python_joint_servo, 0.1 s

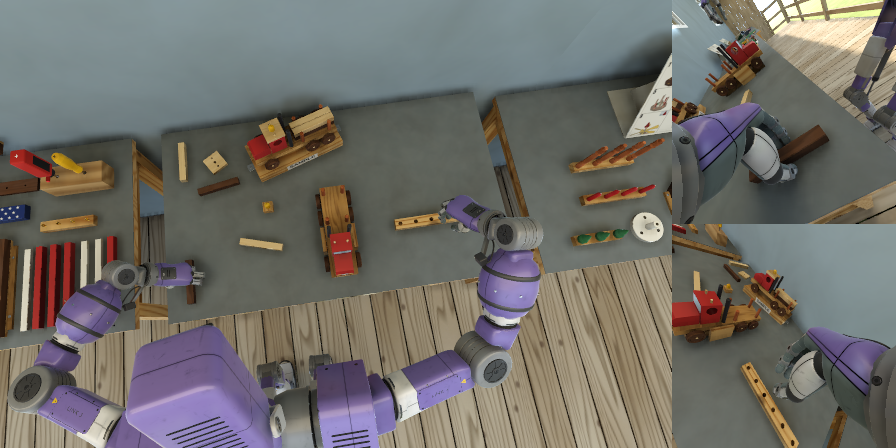R joints 52 78 7 80 95 -90 -36, 445 -520 237, 0 0 -100, 88 48 0, 15, tips 15 32 125, 24 62 126, 6 61 125, -10 41 66. L joints 90 68 -81 101 113 -59 -70, 430 235 16, 0 0 -100, 0 100 0, 32, tips 15 -24 124, 23 -71 125, 6 -71 125, -10 -41 65. Torso joints 428. Base. Camera 248 -195 1181, 24 -3 -97, -15 -99 0
right.servo_j([0.910, 1.357, 0.119, 1.393, 1.652, -1.578, -0.620])
right.gripper.move(0.015)
right.move_thumb(0.015, 0.032, 0.125)
right.move_index(0.024, 0.062, 0.126)
right.move_middle(0.006, 0.061, 0.125)
right.move_ring(-0.010, 0.041, 0.066)
left.servo_j([1.577, 1.186, -1.420, 1.764, 1.970, -1.037, -1.218])
left.gripper.move(0.032)
left.move_thumb(0.015, -0.024, 0.124)
left.move_index(0.023, -0.071, 0.125)
left.move_middle(0.006, -0.071, 0.125)
left.move_ring(-0.010, -0.041, 0.065)
torso.move(0.428)
base.move(0.000, 0.000, 0.000)

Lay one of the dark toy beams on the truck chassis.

right.servo_j([0.911, 1.357, 0.118, 1.393, 1.652, -1.578, -0.620])
right.gripper.move(0.016)
right.move_middle(0.006, 0.062, 0.125)
left.gripper.move(0.036)
left.move_thumb(0.015, -0.021, 0.124)
left.move_index(0.023, -0.072, 0.126)
left.move_middle(0.006, -0.072, 0.125)
left.move_ring(-0.010, -0.041, 0.066)
